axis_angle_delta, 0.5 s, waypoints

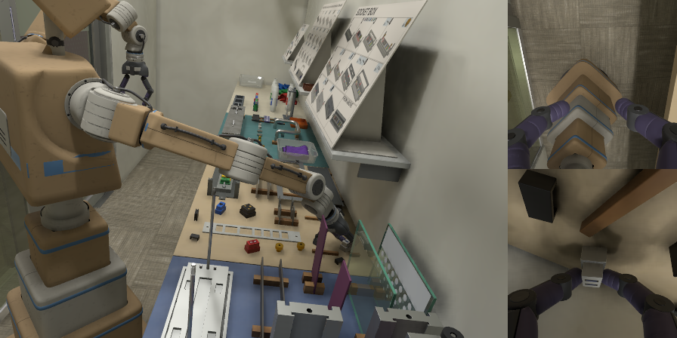R 618 -584 29, 65 -19 -74, 15 98 -12, 15, tips 0 -16 145, 0 15 146. L 346 235 283, 0 0 -100, 71 -70 0, 45, tips 0 31 146, 0 -31 146. Base. Camera -256 -967 627, 67 62 -40, 71 -69 12

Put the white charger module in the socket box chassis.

right position: -2.5 3.4 4.2; rotation: -0.05 0.43 0.90 4.1; gripper: 0.0; thumb: 0.0 0.6 -0.2; index: 0.0 -0.9 -0.4
left position: 0.0 0.0 0.0; rotation: -1.00 -0.05 0.04 0.1; gripper: 4.5; thumb: 0.0 0.0 0.0; index: 0.0 0.0 0.0
base: 0.0 0.0 0.0
